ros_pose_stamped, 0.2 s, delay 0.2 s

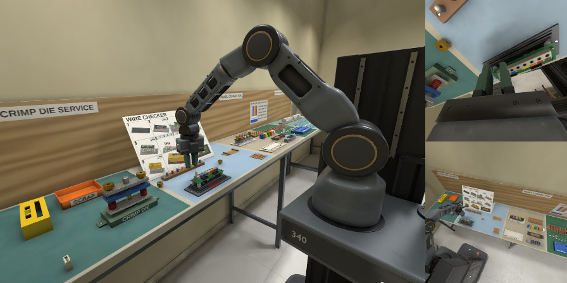R 180 -484 91, 0 -1 -100, -97 23 0, 17. Base. Camera 572 111 366, -63 -74 -26, -75 65 -3
pose: {position: {x: 0.1796, y: -0.4838, z: 0.0907}, orientation: {x: 0.621, y: -0.784, z: 0.003, w: 0.001}}
gripper: {position: 0.0167}
base: {forward: 0.0000, left: 0.0000, turn_left: 0.000}

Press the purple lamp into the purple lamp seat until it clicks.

pose: {position: {x: 0.1769, y: -0.5665, z: 0.0905}, orientation: {x: 0.622, y: -0.783, z: 0.003, w: 0.001}}
base: {forward: 0.0001, left: 0.0000, turn_left: 0.000}
